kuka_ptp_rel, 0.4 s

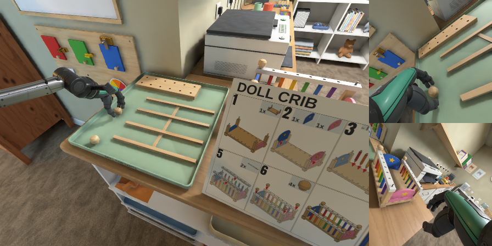R joints 95 83 -77 69 125 -55 -48, 575 -541 197, 26 13 -96, 88 37 29, 34, tips 15 22 124, 24 71 125, 6 71 125, -10 40 66, -21 39 60. L joints 93 69 -96 86 73 -40 23, 616 395 27, 2 1 -100, -100 5 -2, 37, tips 15 -21 125, 24 -73 126, 6 -73 125, -10 -40 66, -21 -39 60. Torso joints 189. Base. Head 11 34. Camera 170 17 457, 69 16 -71, 19 -98 -4

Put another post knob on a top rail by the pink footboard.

R: GRIP(33.5)
L: PTP_REL {A1 -0.07, A2 -0.11, A3 0.01, A4 0.40, A5 -0.61, A6 -0.10, A7 0.78}
L: GRIP(21.0)
L: SET_thumb({thumb_x -0.1, thumb_y -8.2, thumb_z 0.0})
L: SET_index({index_x -0.2, index_y 8.8, index_z -0.9})
L: SET_middle({middle_x 0.0, middle_y 9.0, middle_z 0.9})
